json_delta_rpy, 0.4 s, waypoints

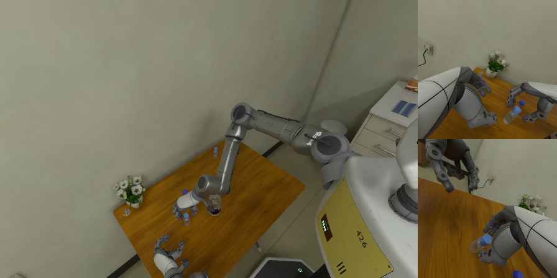R 586 -239 79, -1 -1 -100, 98 20 -1, 40, tips 14 22 134, 25 79 135, 7 79 135, -11 79 131. L 620 -103 123, -19 -83 -52, -98 22 0, 46, tips 14 -20 134, 25 -81 135, 7 -82 135, -11 -44 71. Camera 456 247 1017, 4 -74 -67, -100 -5 0

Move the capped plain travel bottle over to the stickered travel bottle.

{"right": {"position": {"x": 0.0, "y": 0.3, "z": 0.1}, "grip": 0.29, "thumb": {"thumb_x": 0.7, "thumb_y": 4.6, "thumb_z": 0.0}, "index": {"index_x": 0.0, "index_y": -5.5, "index_z": 0.0}, "middle": {"middle_x": 0.0, "middle_y": -7.8, "middle_z": 0.0}, "ring": {"ring_x": 0.0, "ring_y": -5.5, "ring_z": 0.0}}, "left": {"position": {"x": -0.1, "y": 0.0, "z": 0.0}, "grip": 0.45, "thumb": {"thumb_x": 0.0, "thumb_y": 0.2, "thumb_z": -0.1}, "index": {"index_x": 0.0, "index_y": 0.1, "index_z": 0.0}, "middle": {"middle_x": -0.1, "middle_y": -0.6, "middle_z": 0.5}, "ring": {"ring_x": 0.0, "ring_y": 0.6, "ring_z": -0.4}}}
